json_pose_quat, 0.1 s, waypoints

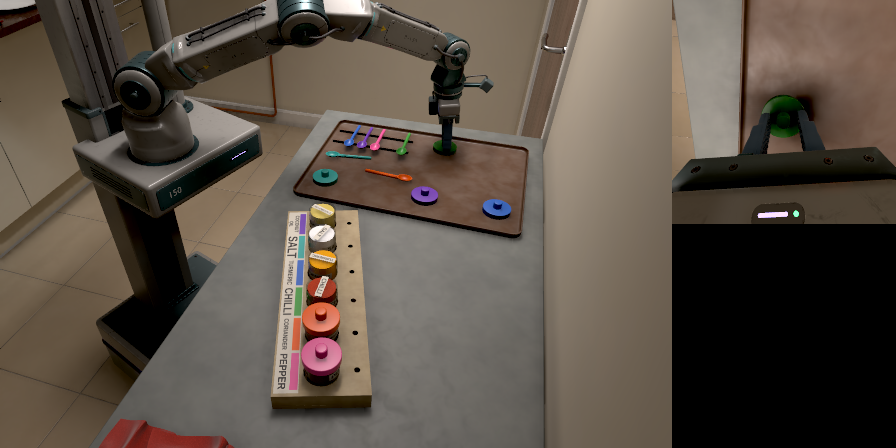R 568 468 33, 8 5 -100, 52 -85 0, 33. Base. Camera 1032 -592 679, -47 61 -63, 80 60 -1
{"arm": {"position": [0.568, 0.468, 0.033], "rotation": [0.012, -0.961, -0.272, -0.046], "gripper": 0.033}, "base": [0.000, 0.000, 0.000]}

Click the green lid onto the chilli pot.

{"arm": {"position": [0.568, 0.469, 0.030], "rotation": [0.014, -0.960, -0.273, -0.052], "gripper": 0.032}, "base": [0.000, 0.000, 0.001]}
